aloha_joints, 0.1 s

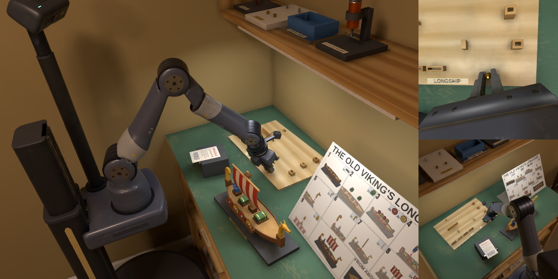R joints 13 44 88 22 30 -49, 589 -79 28, 35 11 -93, 31 -95 1, 15. Torso joints 499. Base. Camera 97 -1007 891, 23 80 -56, 93 -35 -12
[0.227, 0.777, 1.535, 0.381, 0.530, -0.847, 0.14, 0.499, 0.000, 0.000, 0.000]

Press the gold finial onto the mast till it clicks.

[0.226, 0.775, 1.535, 0.378, 0.531, -0.844, 0.11, 0.499, 0.000, 0.000, 0.000]
